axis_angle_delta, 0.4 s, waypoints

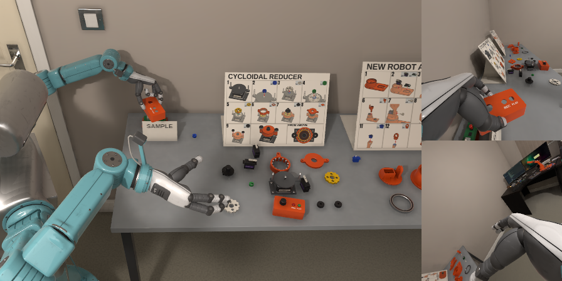R 487 -389 503, 97 8 -22, 4 -98 -20, 96, tips 15 -12 123, 21 106 124, 4 106 125. L 607 268 191, -1 -56 -83, -100 2 0, 34, tips 15 -13 125, 14 -79 125, 7 -44 63. Base. Camera 172 -897 1216, 37 61 -70, 87 -49 4

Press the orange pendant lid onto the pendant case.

left position: 2.1 6.7 -1.0; rotation: 0.01 -0.01 1.00 25.4; gripper: 1.9; thumb: 0.2 -3.1 -0.7; index: 0.4 3.1 -0.8; middle: 0.0 0.0 0.0
base: 0.0 0.0 0.0
